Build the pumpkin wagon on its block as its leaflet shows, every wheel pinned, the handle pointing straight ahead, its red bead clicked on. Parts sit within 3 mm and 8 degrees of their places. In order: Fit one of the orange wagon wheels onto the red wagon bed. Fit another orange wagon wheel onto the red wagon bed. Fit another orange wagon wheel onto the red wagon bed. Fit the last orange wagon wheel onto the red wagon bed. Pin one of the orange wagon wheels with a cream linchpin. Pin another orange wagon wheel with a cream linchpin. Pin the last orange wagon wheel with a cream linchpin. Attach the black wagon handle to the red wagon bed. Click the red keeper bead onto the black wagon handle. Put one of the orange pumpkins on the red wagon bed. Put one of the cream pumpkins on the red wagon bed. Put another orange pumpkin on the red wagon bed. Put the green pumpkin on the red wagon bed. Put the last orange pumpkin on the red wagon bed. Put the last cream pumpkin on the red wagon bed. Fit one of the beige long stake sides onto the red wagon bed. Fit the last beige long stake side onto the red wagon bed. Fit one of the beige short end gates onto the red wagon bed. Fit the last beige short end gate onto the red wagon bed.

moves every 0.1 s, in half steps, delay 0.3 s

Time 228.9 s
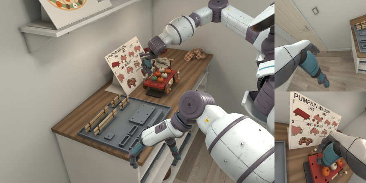C532 R504683602501600501466500594022t521537653i534579654m509579654e613596624 L505657396500600500600500508119t521514652i530370654m506370654e600632309

R434518414499474502500t500499501m500499500e440516463
R434518414499474502500m500501500e441516461 Le501502498
R435518415499472502500e443514457
R434510414499472502500e443510453
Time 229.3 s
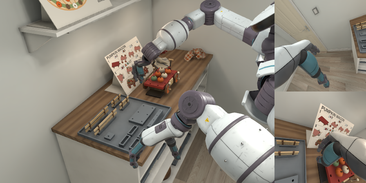C532 R490686583501600501448500586016t522541653i534577654m509577654e599597616 L505657396500600500600500508119t521514652i530370654m506370654e600632309

R438522415499474502500e443522453
R434520414499474502500m500499500e446524452
R433518416499474502500e448520449
R434520414499474502500e449526447
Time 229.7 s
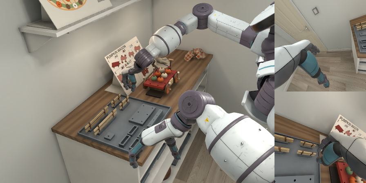C532 R476690565501600501433500574019t521538654i534577655m509578654e586600607 L505657396500600500600500508119t521514652i530370654m506370654e600632309

R434516414498474504500e451526446
R437520416499476502500e451526441
R442520425499482502500e456524441
R449520433499490502500e461526444
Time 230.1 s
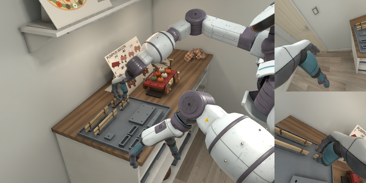C532 R462693547501600501420500560019t521538654i534577655m509577654e574604595 L505657396500600500600500508119t521514652i530370654m506370654e600632309

R461518453e471522456
R475518469e480520469
R488510487e491510487
Re499500497
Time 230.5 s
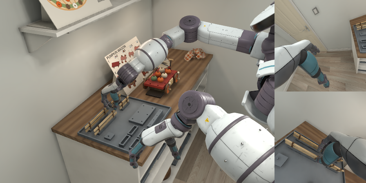C532 R450697531501600500413501549019t521538654i534577655m509577654e564610582 L505657396500600500600500508119t521514652i530370654m506370654e600632309

hold
hold
R497518501499498502500
R495536502t500504499i500498500m500498500
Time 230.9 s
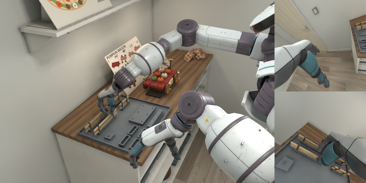C532 R447700527500600500413500549019t521538654i534577655m509577654e561612578 L505657396500600500600500508119t521514652i530370654m506370654e600632309

R496544503t500507499i500495500m500495500
R497534501t500506500i500495500
R500520500t500504500i500495500m500495500
Rt500504500i500495500m500495500
